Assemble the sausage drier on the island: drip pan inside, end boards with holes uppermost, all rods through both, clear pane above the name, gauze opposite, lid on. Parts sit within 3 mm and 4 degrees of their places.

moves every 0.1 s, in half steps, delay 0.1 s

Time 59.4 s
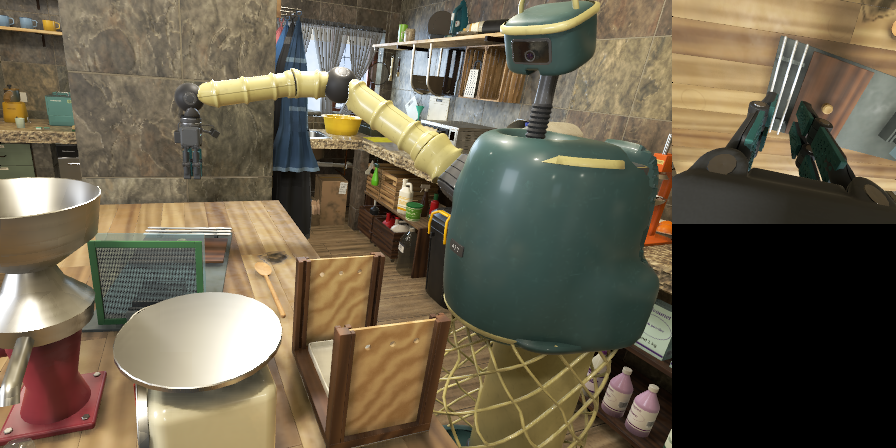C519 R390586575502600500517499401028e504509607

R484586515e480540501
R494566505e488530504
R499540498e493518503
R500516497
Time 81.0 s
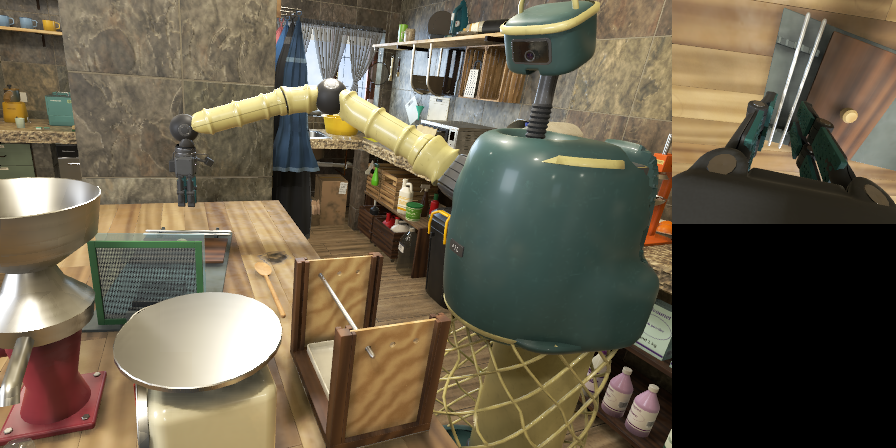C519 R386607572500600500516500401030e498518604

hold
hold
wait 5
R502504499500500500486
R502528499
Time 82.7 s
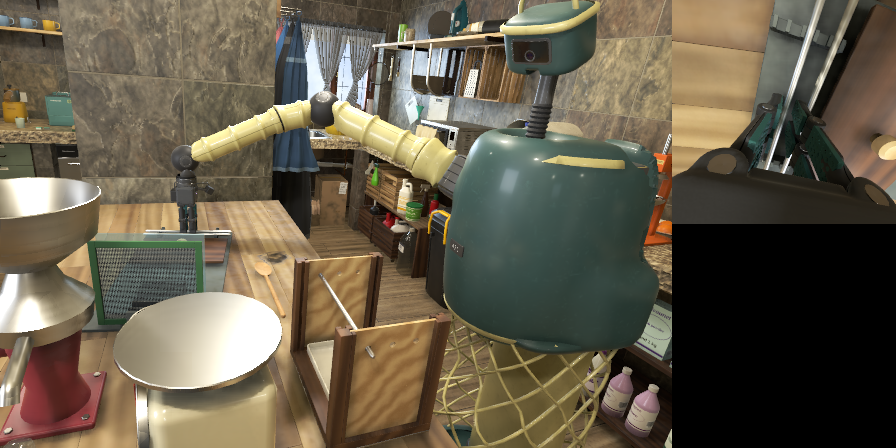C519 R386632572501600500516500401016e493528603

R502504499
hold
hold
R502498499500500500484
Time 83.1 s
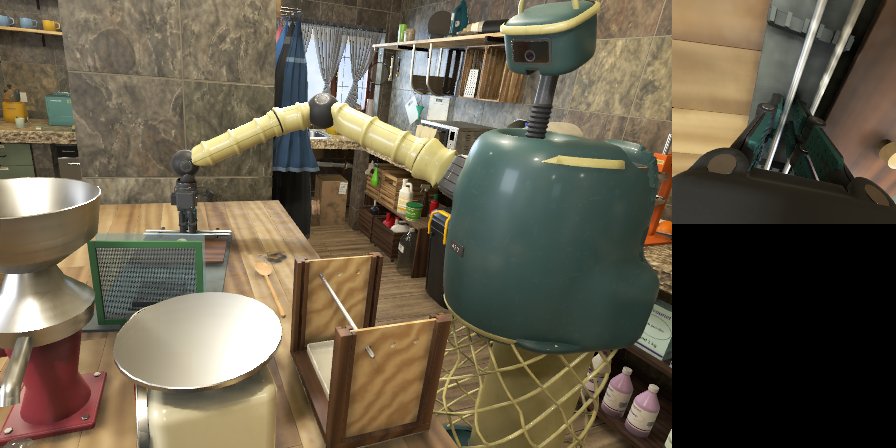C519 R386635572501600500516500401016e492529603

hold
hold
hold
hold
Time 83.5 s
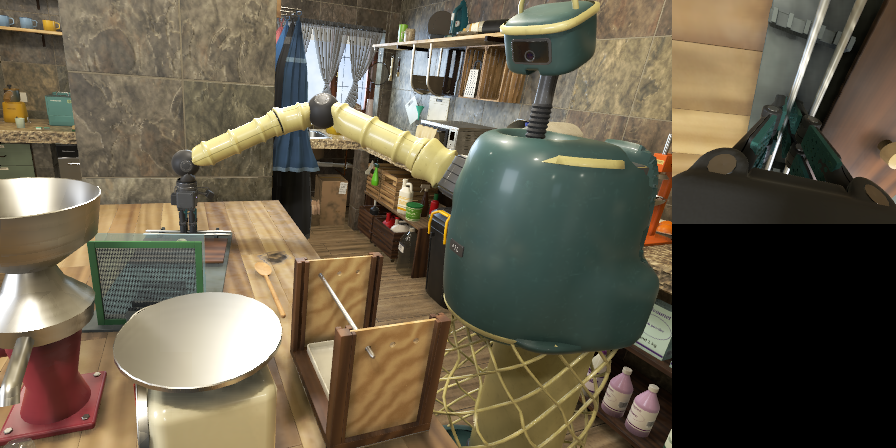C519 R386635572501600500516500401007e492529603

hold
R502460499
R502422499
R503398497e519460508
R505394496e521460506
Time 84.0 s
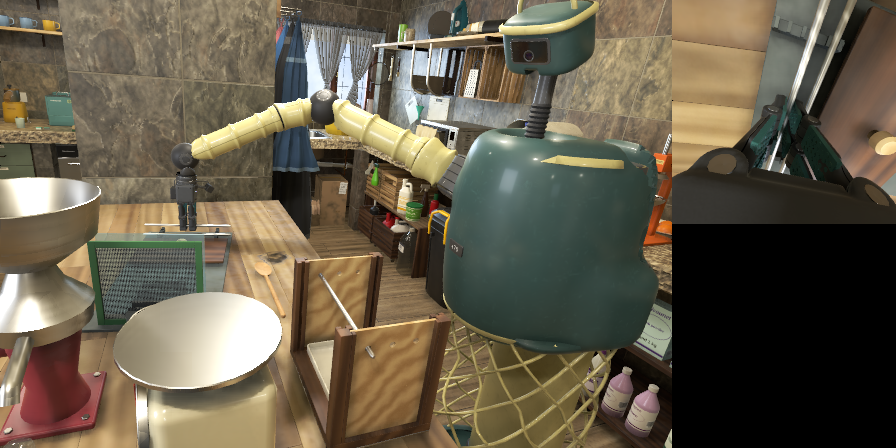C519 R386627572500600500516500401006e494525604

R505394493500498500500e520456502
R510396487502496499500e520456499
R518396478502494499500
R525398470502492499500
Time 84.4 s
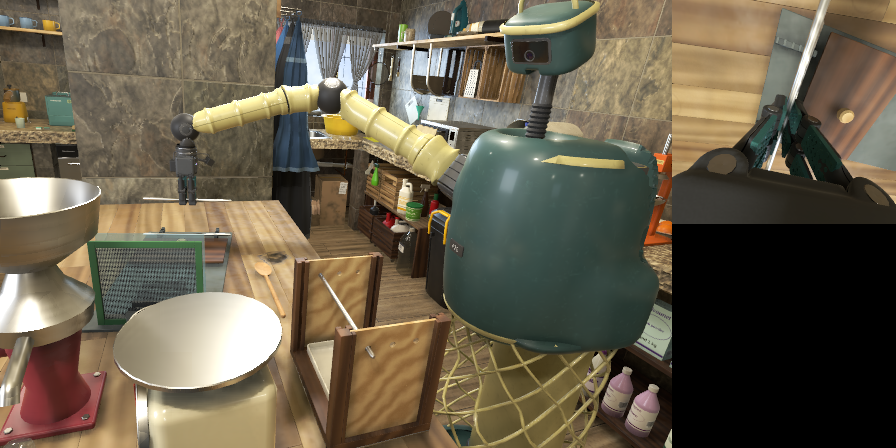C519 R387604571500600500518500402006e499516605

R531404459502488499500
R539414450502486499500e524458498
R549426443503482497500e526462500
R555438435502480496500e523462497
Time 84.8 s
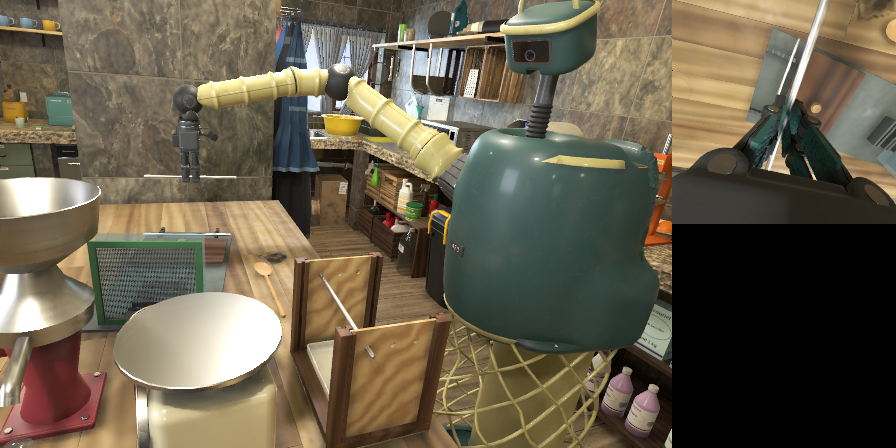C519 R393583562500600501526501403006e505505604

R561452425502478496500e522464495
R564464420502476499500e521466494
R567476418502476499500e517472492
R569484416502476496500e511476488
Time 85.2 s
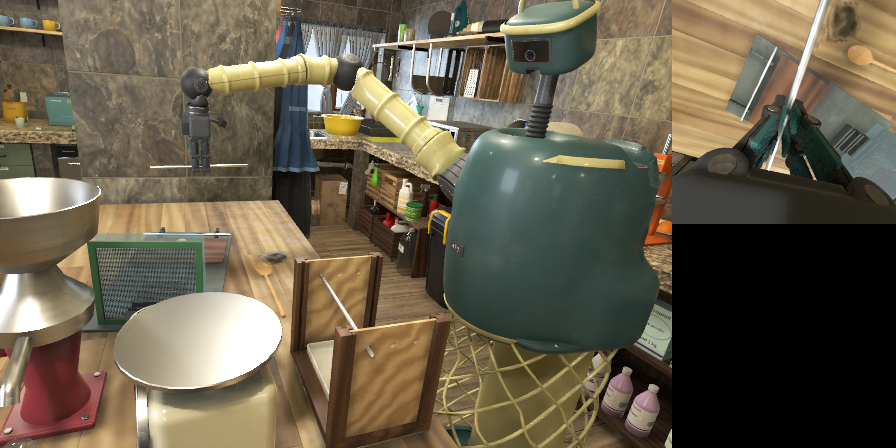C519 R406572547501600503542502409006e510497604

R569492416502474496500e509478485
R566498416502474496500e505480483
R569498416503474497500e502482480
R569500416502474499500
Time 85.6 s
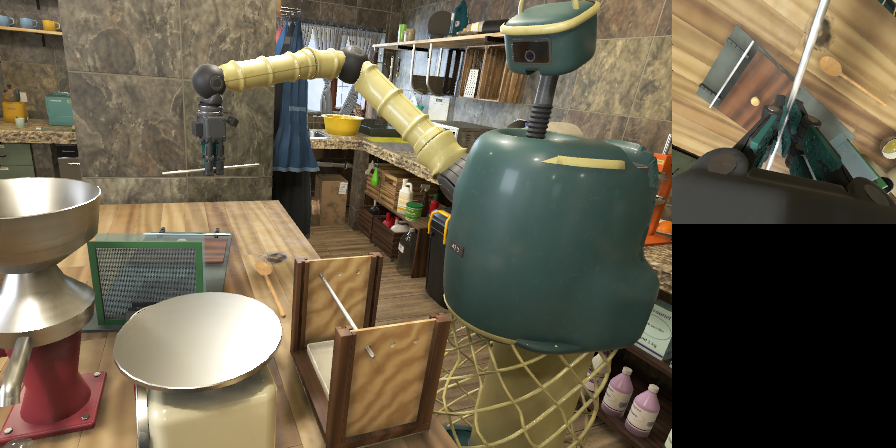C519 R421570529502600505558503419006e512491600

R569500416500474497500
R569500416502476496500e498482468
R569500414502476496500e495484465
R567502415500474497500e494484464
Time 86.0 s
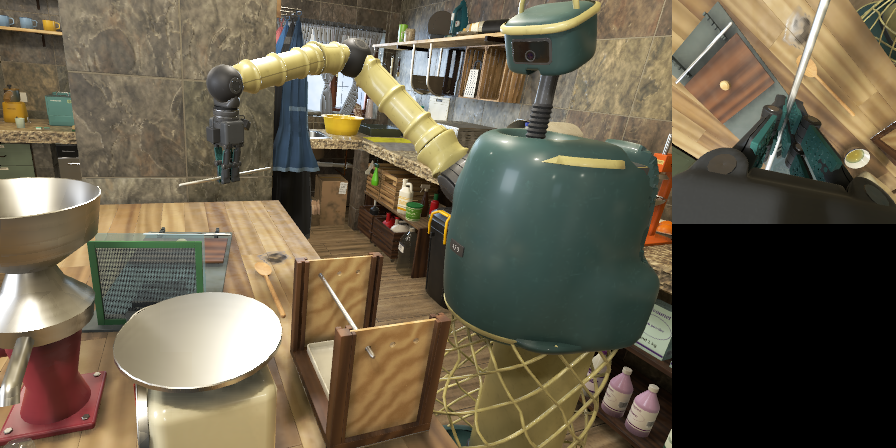C519 R435569510502600508573504432006e513486594

R569500416502474499500e494482461
R567500418502476499500e493482457
R567500418503476497500e492484452
R569500416502474496500
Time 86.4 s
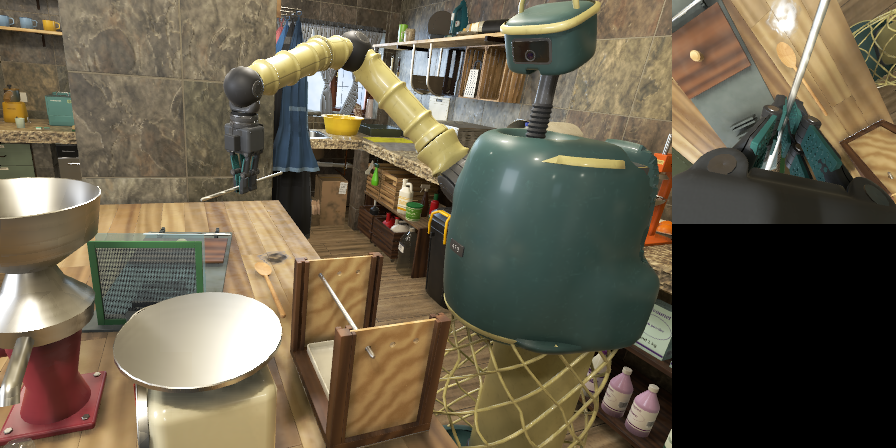C519 R450569492501600510585504447006e512482585

R569500416500474497500
R569500416500476497500e493486444
R569500416502476499500e491488441
R567502418503474497500e493488437
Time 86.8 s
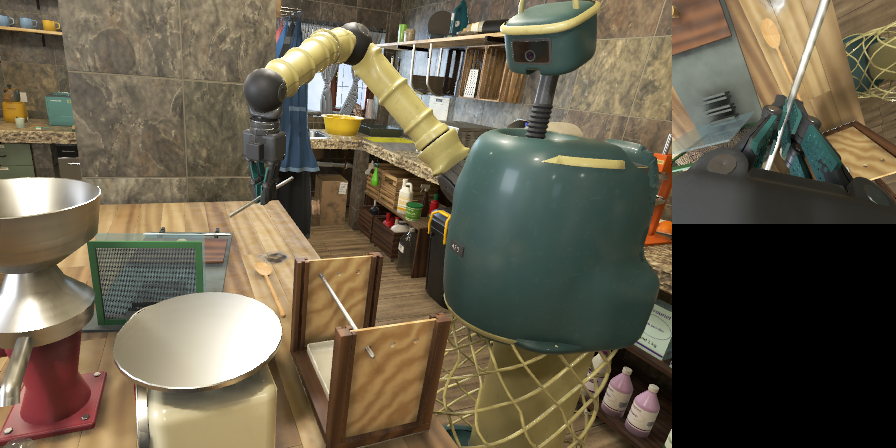C519 R465569473501599511593504464006e510478573

R564500417502474496500e494490435
R567500418500476497500e496492434
R567500418502476499500e496490431
R567500418502474499500e498492427
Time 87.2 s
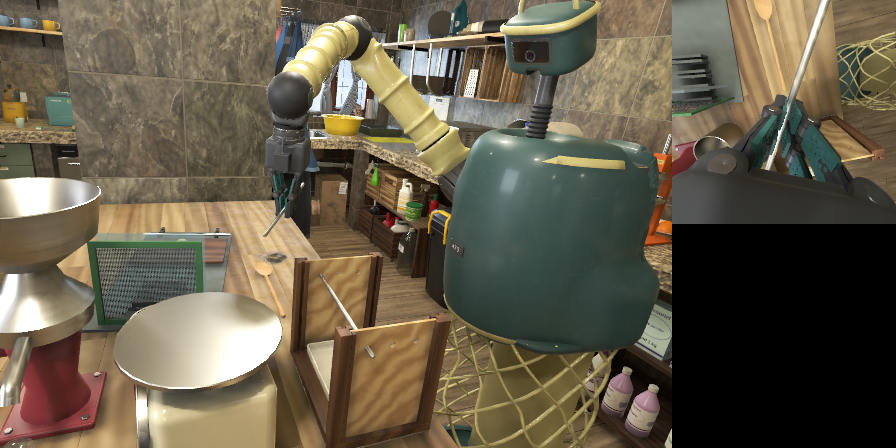C519 R480570455500599514599503483006e509475558

R567500418502474499500e499496426
R567500418502476499500e501498425
R567498418502476496500e504498422
R567498418502476496500e506500421
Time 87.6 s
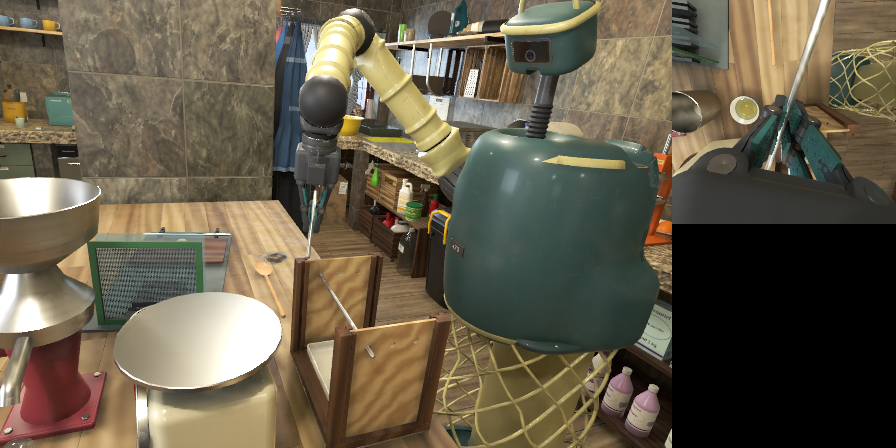C519 R494570436497599515600502503006e509474541

R567500418502474499500e507502423
R565502422502476499500e508504421
R556510432502480499500e506508431
R544520446499484498500
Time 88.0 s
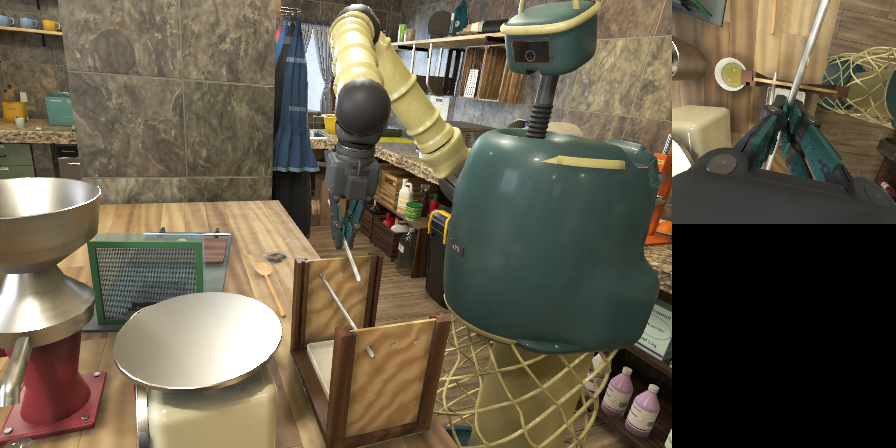C519 R509570418496598517598500522006e511474523

R528532467499490498500
R512538486500494500500
R503526495
hold
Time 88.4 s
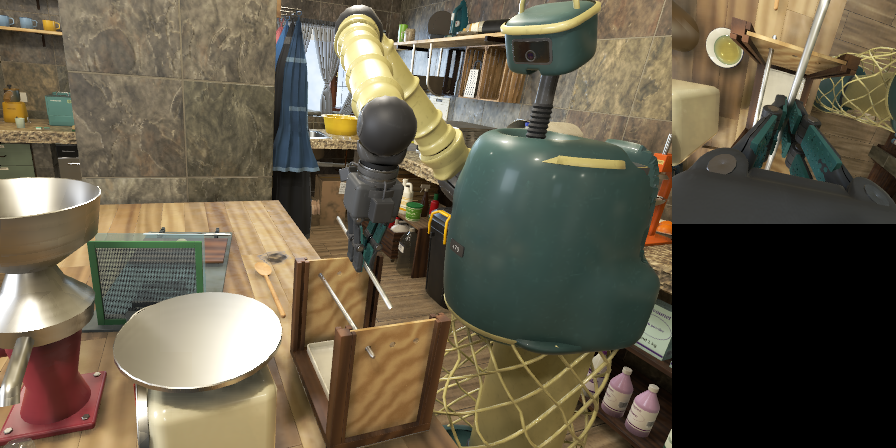C519 R516576410495598517595500530006e511476513

hold
hold
hold
R500500500
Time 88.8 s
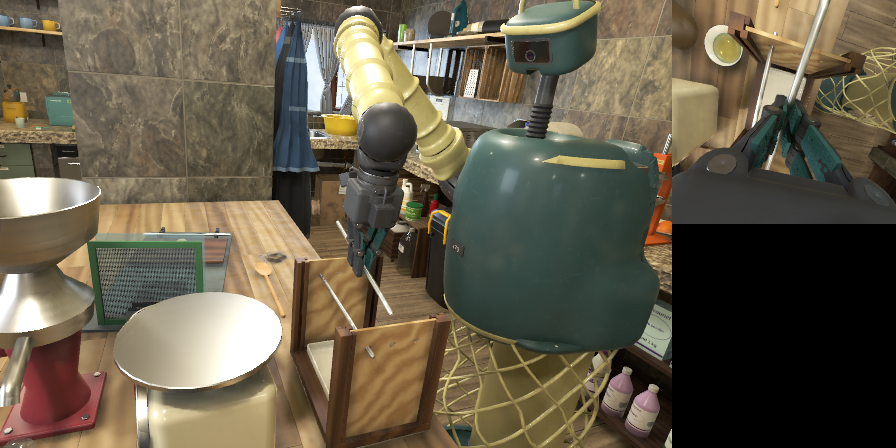C519 R516577410495598517595500531006e511477512

R500500503
R500500503
hold
hold
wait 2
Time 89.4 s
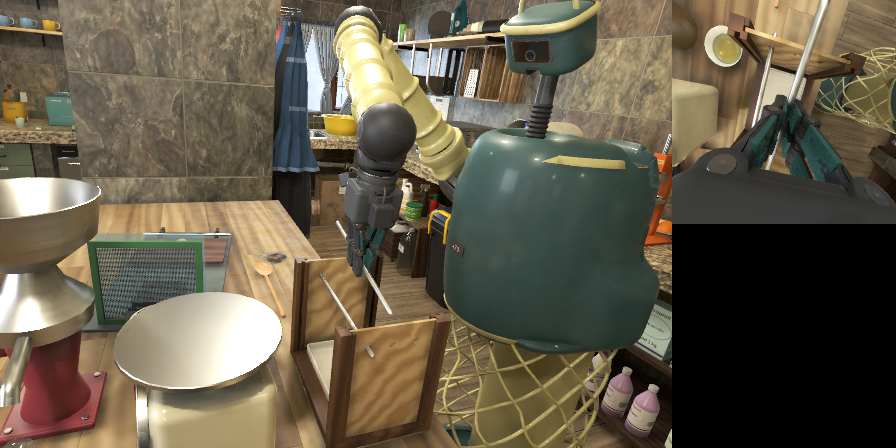C519 R516577410495598517595500530006e511477513

hold
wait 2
R500524500
R500548500e486520488
R500552500
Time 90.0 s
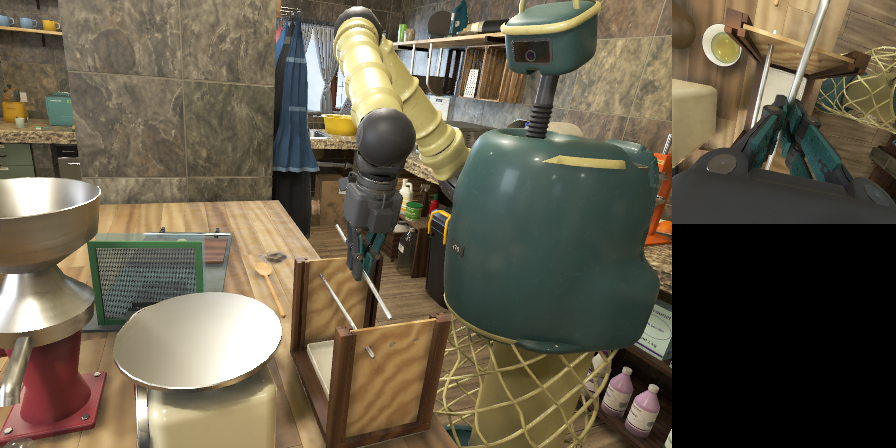C519 R516581410495598517595500530006e510477512

R499538498
R503520497
R505506493
R504502492
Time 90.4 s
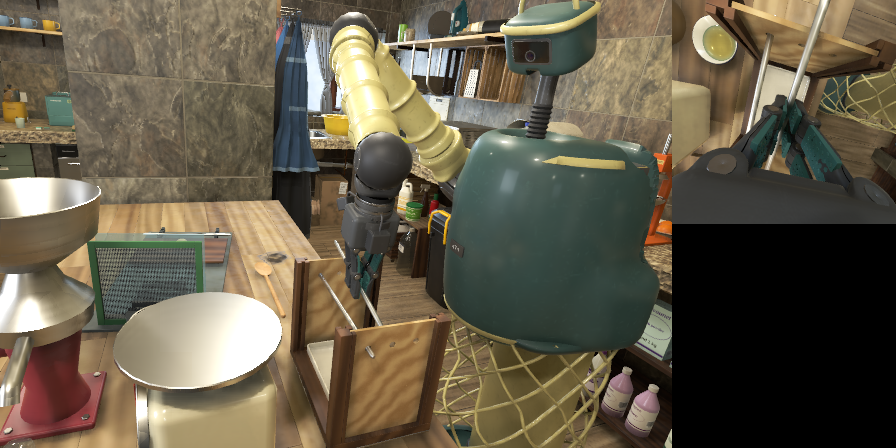C519 R516588410495598517595500530006e508481509

R504502489
R506502488
R506500488
R504500492
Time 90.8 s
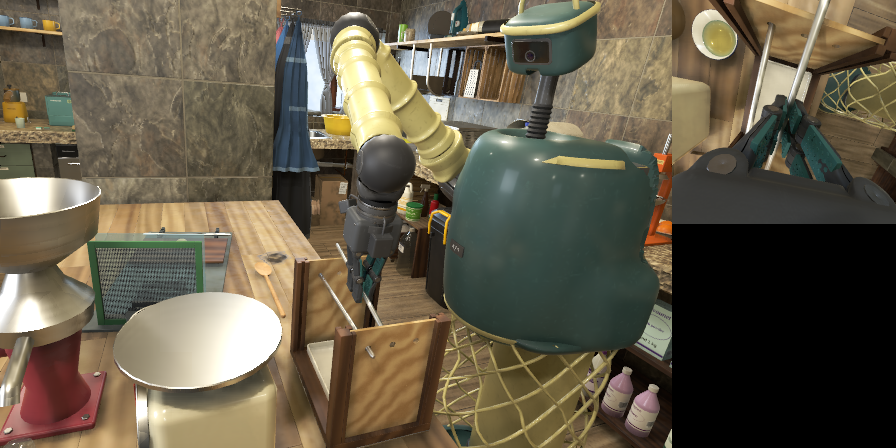C519 R517588407495598517595500530006e509481507

hold
hold
R505504478
R512508457499498498500e501516460
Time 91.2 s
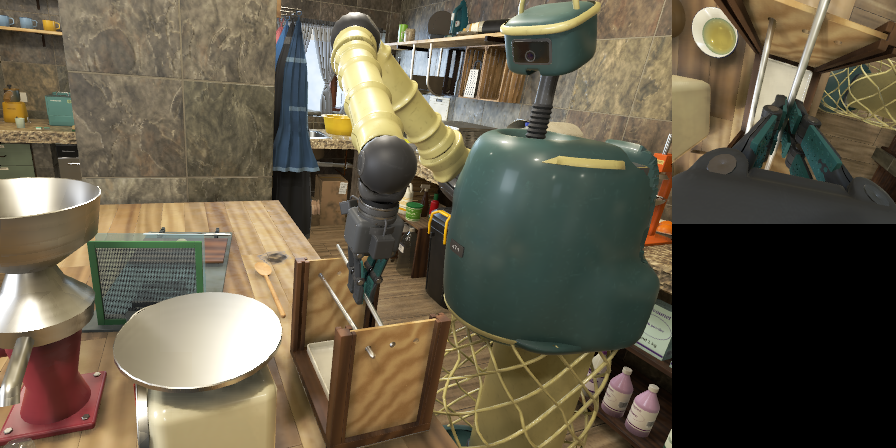C519 R517588406495598517595500531006e509481506

R514510453e501518460
R511508463498498501500e502512468
R506508479494500499500e497508487
R502508493492500496500
